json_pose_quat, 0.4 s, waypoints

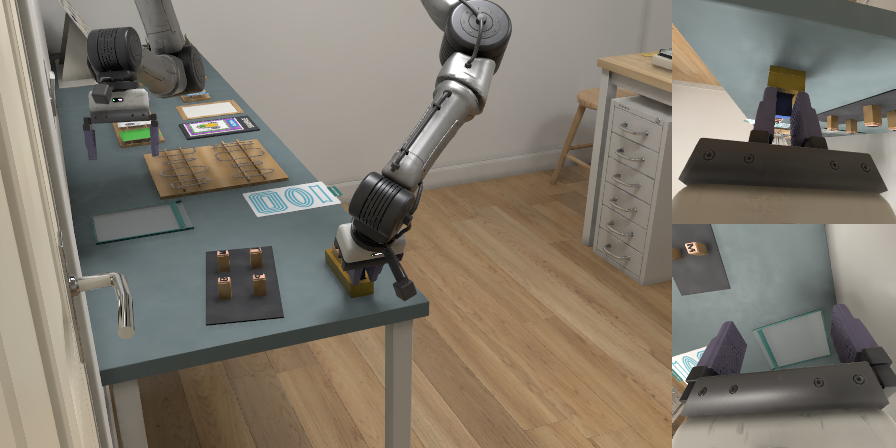R 313 -158 192, 30 8 -95, 33 -94 3, 94. L 434 270 48, -45 -23 -86, 46 -89 0, 19. Base. Camera 1545 415 650, -89 -15 -42, -15 99 -2
{"right": {"position": [0.313, -0.158, 0.192], "rotation": [0.015, -0.973, -0.170, -0.159], "gripper": 0.094}, "left": {"position": [0.434, 0.270, 0.048], "rotation": [0.060, 0.938, 0.227, -0.257], "gripper": 0.019}, "base": [0.000, 0.000, 0.000]}

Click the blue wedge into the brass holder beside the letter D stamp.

{"right": {"position": [0.313, -0.158, 0.191]}, "left": {"position": [0.433, 0.270, 0.038], "rotation": [0.059, 0.938, 0.227, -0.255], "gripper": 0.029}}
